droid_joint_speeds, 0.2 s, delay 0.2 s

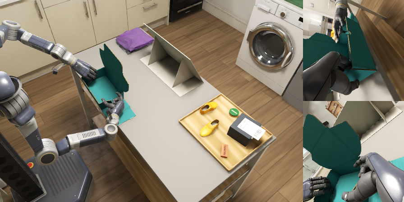R joints 65 14 -59 68 107 -60 -15, 503 -114 70, 3 100 -5, 100 -3 -3, 50, tips 16 2 124, 14 91 126, 6 43 75, -10 40 66, -21 39 60. L joints 55 66 -111 101 48 -30 -29, 493 100 57, 52 9 -85, -16 99 0, 14, tips 13 -32 124, 21 -62 126, 4 -60 125, -12 -62 122, -27 -64 110. Torso joints 600. Base. Camera 142 -994 1111, 38 53 -76, 81 -59 0

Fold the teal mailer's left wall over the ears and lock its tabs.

[0.00, 0.00, 0.00, 0.00, 0.00, 0.00, 0.00, 0.41, 0.000, 0.000, 0.000, 0.000, 0.000, 0.000, 0.000, 0.000, 0.000, 0.000, 0.000, 0.000, 0.000, 0.000, 0.000, 0.00, 0.00, 0.00, 0.00, 0.00, 0.00, 0.00, 1.00, -0.004, -0.019, -0.001, 0.000, 0.020, 0.001, 0.000, 0.000, 0.000, 0.001, -0.005, 0.001, 0.000, 0.000, 0.000, 0.000, 0.000, 0.000, 0.00]
